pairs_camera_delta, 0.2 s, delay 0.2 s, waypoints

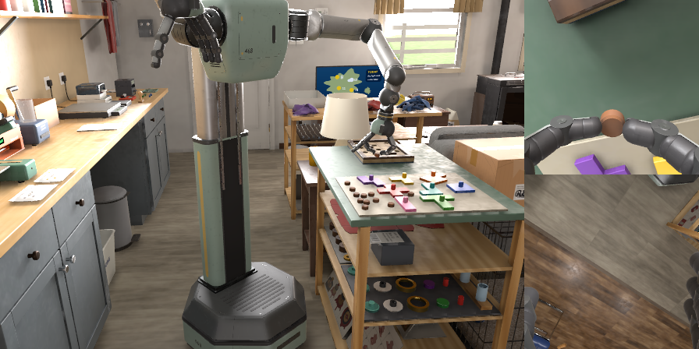R -171 -260 970, 2 94 33, 73 -24 64, 126, tips 0 -75 145, 23 74 147, 0 74 147, -23 74 147. L 463 -82 1748, -10 92 37, 93 22 -30, 15, tips 0 18 129, 23 -93 137, 0 -15 130, -23 -93 137. Base. Camera 1365, -2 -94 -33

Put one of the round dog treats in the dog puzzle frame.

R: position x=+0 y=+0 z=+0 rotation rx=-0.1 ry=+0.0 rz=+0.0 | L: position x=+18 y=-21 z=+58 rotation rx=+0.0 ry=-3.1 rz=-1.0 grip=-15 thumb thumb_x=+0 thumb_y=-1 thumb_z=+0 index index_x=+0 index_y=-3 index_z=-3 middle middle_x=+0 middle_y=+3 middle_z=-1 ring ring_x=+0 ring_y=-3 ring_z=-3 | base forward=+0 left=+0 turn_left=+0.0
